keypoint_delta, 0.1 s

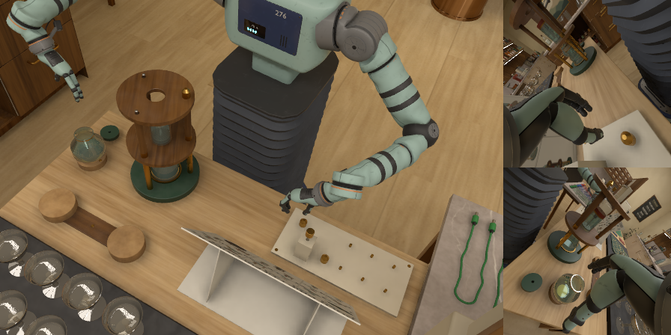R -448 882 938, 0 100 0, 73 0 -68, 81, tips 9 -12 102, 18 91 103, 4 93 105. L 206 1016 646, 0 100 0, 97 0 -23, 34, tips 13 -16 105, 18 -63 105, 3 -63 105. Base. Camera 1115, 6 79 61, 100 -8 0

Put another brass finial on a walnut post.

R500500500t500500500i500499501m500500500 L527530506506500499497501501t500500500i500500500m500500500 B500500500
